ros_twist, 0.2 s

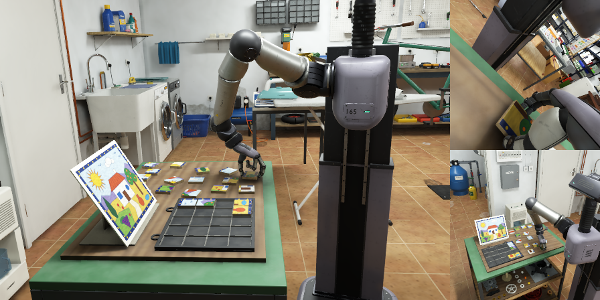R 153 -338 834, 0 0 -100, -9 100 0, 46, tips 13 10 105, 20 69 105, 5 69 105, -8 34 51. Base. Camera 1337 -6 1266, -91 -32 -27, -33 94 -4

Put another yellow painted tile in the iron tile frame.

twist: {linear: {x: 0.091, y: -0.006, z: 0.070}, angular: {x: -0.02, y: 0.01, z: -0.54}}
gripper: {position: 0.031}
thumb: {thumb_x: 0.000, thumb_y: 0.000, thumb_z: 0.000}
index: {index_x: 0.000, index_y: 0.000, index_z: 0.000}
middle: {middle_x: 0.000, middle_y: 0.000, middle_z: 0.000}
ring: {ring_x: 0.000, ring_y: 0.000, ring_z: -0.005}
cmd_vel: {linear: {x: 0.000, y: 0.000}, angular: {z: 0.00}}
